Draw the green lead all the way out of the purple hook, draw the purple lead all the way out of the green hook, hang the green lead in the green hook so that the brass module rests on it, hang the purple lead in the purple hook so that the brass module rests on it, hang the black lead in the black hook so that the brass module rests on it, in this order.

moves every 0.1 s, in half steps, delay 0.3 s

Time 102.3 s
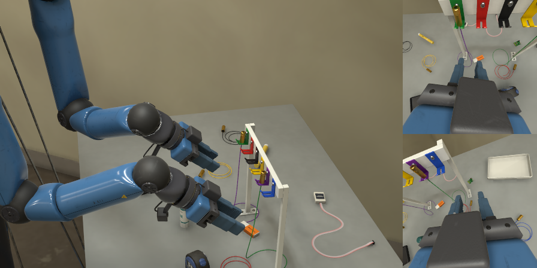C531 R525706508583554513512505401038e403700517 L514709565577560521514517402029e420699611

R513470468500494471500 L548464412491498464500
R508480479501496482500 L541470428493500473500
R502490492500498492500 L530478452495500480500
L518486472497500487500
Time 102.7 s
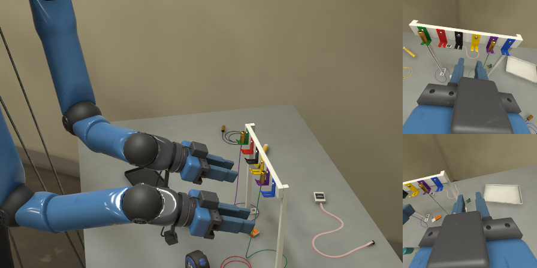C531 R529697498594529519520501402028e402700515 L524699543591535520520504402029e427694596

L509494490
L504498499
hold
hold
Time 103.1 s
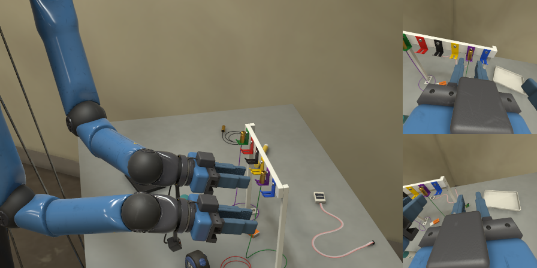C531 R529696497595526520521500402028e402700515 L529696535595525520521500402029e430690590

R501500498
hold
L505500504
L519498507
L529498508
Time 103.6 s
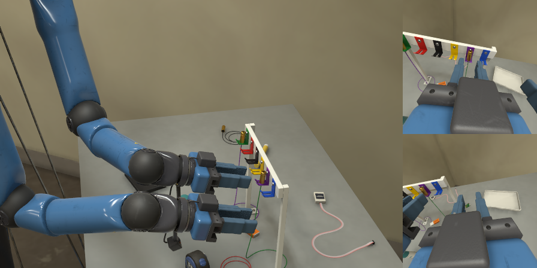C531 R529696497594526520521500402028e402700515 L529696535595526520520500402029e430690590

L533500509
L533500507500502500500
L529500506
L519498505
